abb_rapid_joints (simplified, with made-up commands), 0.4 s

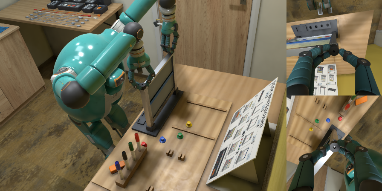R joints 127 63 -64 107 119 -107 -140, 399 -123 303, 1 -1 -100, -79 -61 0, 17, tips 0 -18 145, 12 15 147, -12 17 147. L joints 154 73 -102 109 -50 91 143, 398 162 303, 1 -1 -100, 17 99 0, 20, tips 0 20 145, 12 -18 146, -12 -17 147. Torso joints 430. Base. Camera 901 -824 980, -45 61 -65, 86 48 -14
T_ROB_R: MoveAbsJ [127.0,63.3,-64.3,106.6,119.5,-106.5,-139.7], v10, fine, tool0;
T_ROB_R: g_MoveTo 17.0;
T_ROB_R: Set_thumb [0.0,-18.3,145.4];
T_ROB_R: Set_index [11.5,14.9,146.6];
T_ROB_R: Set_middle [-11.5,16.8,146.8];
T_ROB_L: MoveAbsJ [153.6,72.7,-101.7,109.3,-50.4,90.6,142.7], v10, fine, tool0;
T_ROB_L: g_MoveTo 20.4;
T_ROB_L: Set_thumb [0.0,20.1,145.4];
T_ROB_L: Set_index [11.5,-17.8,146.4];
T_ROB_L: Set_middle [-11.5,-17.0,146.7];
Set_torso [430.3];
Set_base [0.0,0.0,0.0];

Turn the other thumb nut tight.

T_ROB_R: MoveAbsJ [128.5,63.8,-66.8,106.4,120.2,-105.4,-128.7], v30, fine, tool0;
T_ROB_R: g_MoveTo 1.4;
T_ROB_R: Set_thumb [0.0,2.7,135.4];
T_ROB_R: Set_index [11.5,-1.1,139.6];
T_ROB_R: Set_middle [-11.5,-0.6,140.2];
T_ROB_L: MoveAbsJ [151.5,72.9,-99.6,109.4,-51.1,91.2,131.3], v30, fine, tool0;
T_ROB_L: g_MoveTo 2.2;
T_ROB_L: Set_thumb [0.0,-2.5,135.9];
T_ROB_L: Set_index [11.5,-0.3,140.2];
T_ROB_L: Set_middle [-11.5,0.9,139.4];
Set_torso [431.5];
Set_base [-0.1,-0.2,0.0];
